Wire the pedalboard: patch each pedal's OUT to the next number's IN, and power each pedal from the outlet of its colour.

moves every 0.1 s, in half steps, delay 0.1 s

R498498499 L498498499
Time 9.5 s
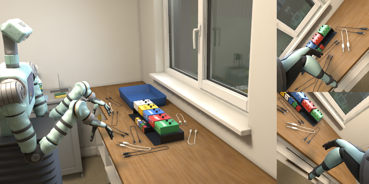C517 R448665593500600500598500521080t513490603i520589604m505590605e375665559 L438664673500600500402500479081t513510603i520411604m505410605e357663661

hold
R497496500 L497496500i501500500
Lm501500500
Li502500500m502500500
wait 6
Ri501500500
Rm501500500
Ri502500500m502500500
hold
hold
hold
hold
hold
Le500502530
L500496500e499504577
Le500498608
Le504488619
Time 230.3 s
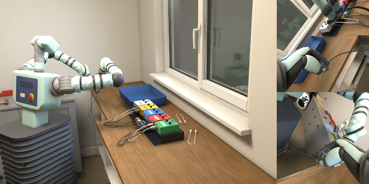C517 R422648777500600500416500554005t513529604i520547605m507548605e465618697 L416667805500600500400500504005t513470605i520453606m507452605e331586816

B501459431
L500498497 B501456427
B501455425
B501455425
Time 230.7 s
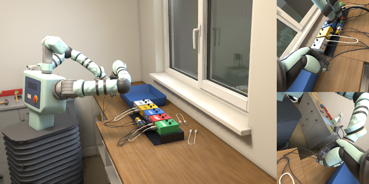C517 R449649745500600500428500570005t513529604i520547605m507548605e475618659 L450667774499600500403499524005t513470605i520453606m507452605e368586802

B501456426
B501458430
B501462436
B501467444
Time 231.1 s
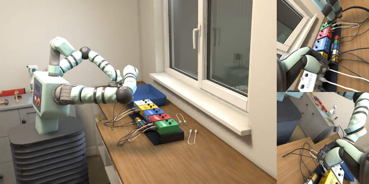C517 R473649699500600500448499585005t513529604i520547605m507548605e476618606 L481667727499600501412499547005t513470605i520453606m507452605e412586773

L494496505498500499500 B501472453
L494496505 B501479464
B501486476
B501493489
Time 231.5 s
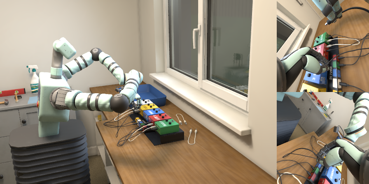C517 R481648674500600501459499591005t513529604i520547605m507548605e472618585 L492667700500600500419499559005t513470605i520453606m507452605e427586758

hold
hold
hold
hold
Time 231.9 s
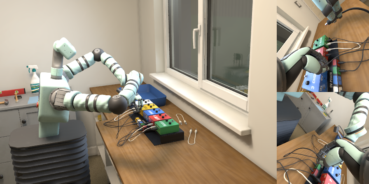C517 R481648673500600500460500592005t513529604i520547605m507548605e472618584 L493667699500600500420500559005t513470605i520453606m507452605e428586757

hold
hold
hold
L496498502
